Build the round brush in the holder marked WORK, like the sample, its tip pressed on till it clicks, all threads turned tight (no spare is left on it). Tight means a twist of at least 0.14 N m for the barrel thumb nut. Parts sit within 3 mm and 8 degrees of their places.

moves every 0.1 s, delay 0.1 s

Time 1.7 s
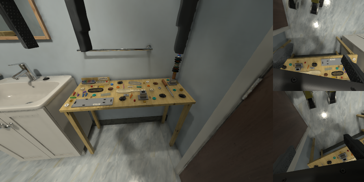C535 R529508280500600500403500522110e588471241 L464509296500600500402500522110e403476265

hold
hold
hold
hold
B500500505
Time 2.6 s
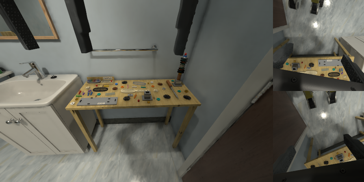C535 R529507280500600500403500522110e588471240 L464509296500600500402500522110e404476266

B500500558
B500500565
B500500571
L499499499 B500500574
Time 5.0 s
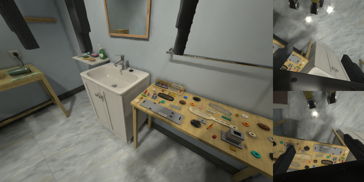C535 R529507280500600500403500522110e588471241 L464509296500600500402500522110e403476265

B566500500
L500500500 B567500500
B567500500
B565500500
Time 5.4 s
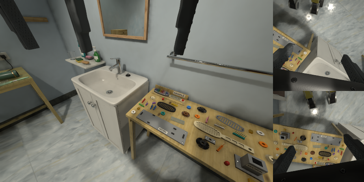C535 R529507280500600500403500522110e588471241 L464509296500600500402500522110e403476265

B562500500
B557500500
B552500500
B546500500
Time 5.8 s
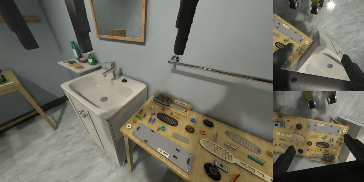C535 R529507280500600500403500522110e587471238 L464509296500600500402500522110e403476262

B538500500
B530500500
B522500500
B513500500
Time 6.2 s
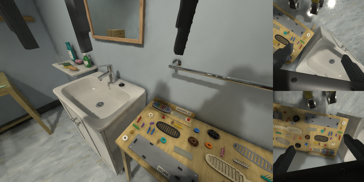C535 R529507280500600500403500522110e588471241 L464509296500600500402500522110e403476265

B504500499
B500500493
B499500483
B500500471
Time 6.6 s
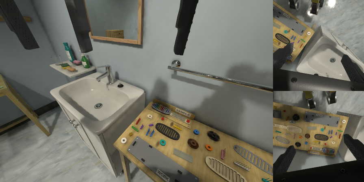C535 R529507280500600500403500522110e588471242 L464509296500600500402500522110e404476265

B500500461
L501500500 B501500452
B501500444
R501500500 B500500436
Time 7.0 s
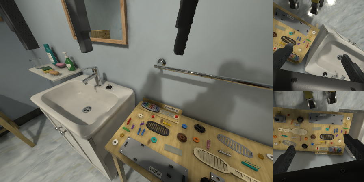C535 R529507280500600500403500522110e588471241 L465509296500600500402500522110e404476265

B500500431
B500500427
B500500424
B500500423
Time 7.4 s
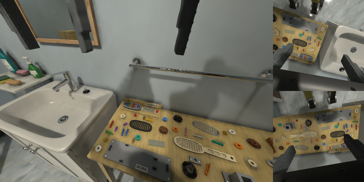C535 R530507279500600500403500522110e588471241 L465509296500600500402500522110e404476265

B500500424
B500500426
B500500430
B500500435
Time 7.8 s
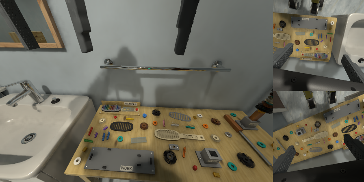C535 R530507279500600500403500522110e587471244 L465509296500600500402500522110e402476262

B500500442
B500500450
B500500459
B500500469
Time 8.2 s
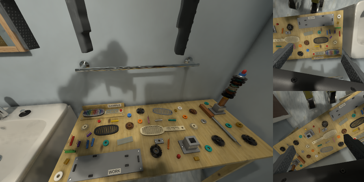C535 R530507279500600500403500522110e587471243 L465509296500600500402500522110e403476263

R499500500 B500500479
L499500500 B500500490
hold
hold
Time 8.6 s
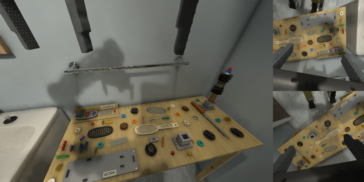C535 R529507280500600500403500522110e588471241 L464509296500600500402500522110e403476265

hold
hold
R507505505501499500460
R514511512503498500460
R524518520505497499460
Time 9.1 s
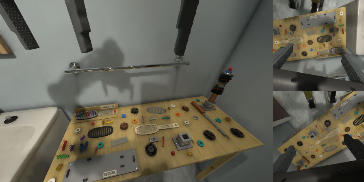C535 R531509281500600501402500521083e590473242 L464509296500600500402500522110e404476265

R531523525506496499462
R534525528507496499500e524517499
R535525528507496499500e523517497
R535526528507496499500e523519498
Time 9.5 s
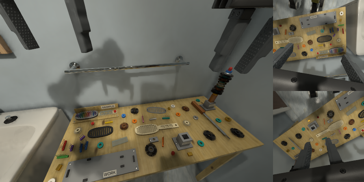C535 R543517291501600509401499517032e598478242 L464509296500600500402500522110e403476265

R535527528507496499500
R534528528507496499500
R533528527507495499500
R532529526508495499500
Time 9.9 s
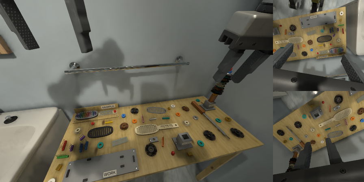C535 R560531304501598521400499509032e610490242 L464509296500600500402500522110e403476265

R532531526508496499500e517521495
R531532525507496499500e515521495
R530533524507496500500e514523496
R529535524507496500500e513523496
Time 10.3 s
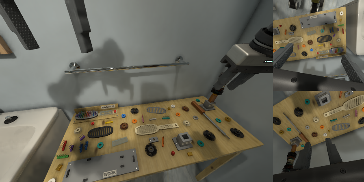C535 R575545315501595531400500502032e618500240 L464509296500600500402500522110e403476265

R528535523507496500500e512522496
R526535522507496500500e510521497
R524534520507496500500
R516528515506497498500
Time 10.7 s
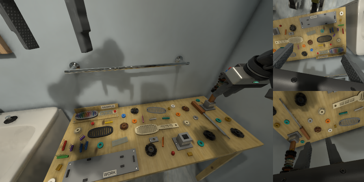C535 R587561325498591541400500495032e622510239 L464509296500600500402500522110e403476265

R508523510505498496500
R502527509505498492500
R500534510507497488500
R500537512508496486500
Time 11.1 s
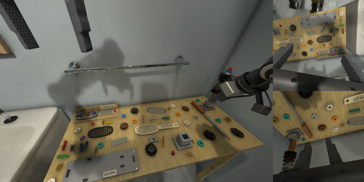C535 R590572330503588547401507492032e622513241 L464509296500600500402500522110e403476265

R504537513508496486500e497515517
R509535514508496485500e497518517
R512533516508495485500e497522516
R515529516507495485500e497525514
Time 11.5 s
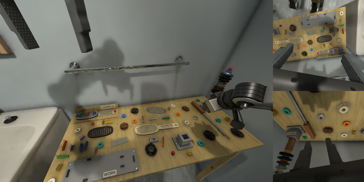C535 R593590336520578559406533487032e620521250 L464509296500600500402500522110e403476265

R517526515506495486500
R520521514505496491500
R520516512504496496500
R518515509
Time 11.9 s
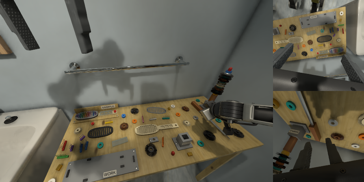C535 R601601343527569567414549484032e620529252 L464509296500600500402500522110e403476265

R515514506501499499500
R508509503e501509499
hold
hold
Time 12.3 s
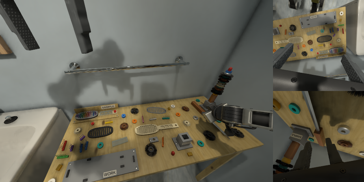C535 R606606345527568568415550484032e620532252 L464509296500600500402500522110e403476265

hold
R502506504500499500486
R505514507
R508521507499499500500
